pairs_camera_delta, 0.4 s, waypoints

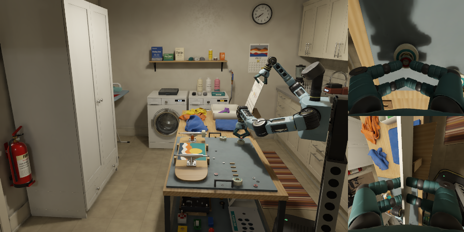R 715 -269 2194, -42 85 32, 89 45 -5, 0, tips 19 -7 107, 19 5 107, -19 6 107, -19 -7 108. L 510 171 1965, 1 96 26, -100 -1 10, 10, tips 19 13 108, 19 -14 109, -19 -6 108, -19 6 107. Base. Camera 738, -1 -96 -26

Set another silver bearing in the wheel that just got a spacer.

R: position x=+0 y=-1 z=+0 rotation rx=+0.0 ry=+0.0 rz=+0.1 thumb thumb_x=+0 thumb_y=+10 thumb_z=-9 index index_x=+0 index_y=-13 index_z=-10 middle middle_x=+0 middle_y=-13 middle_z=-10 ring ring_x=+0 ring_y=+16 ring_z=-19 | L: position x=+0 y=+9 z=+2 rotation rx=+0.1 ry=-0.1 rz=+0.1 grip=-10 thumb thumb_x=+0 thumb_y=-5 thumb_z=-3 index index_x=+0 index_y=+8 index_z=-5 middle middle_x=+0 middle_y=+5 middle_z=-4 ring ring_x=+0 ring_y=-6 ring_z=-4 | base forward=+0 left=+0 turn_left=+0.0
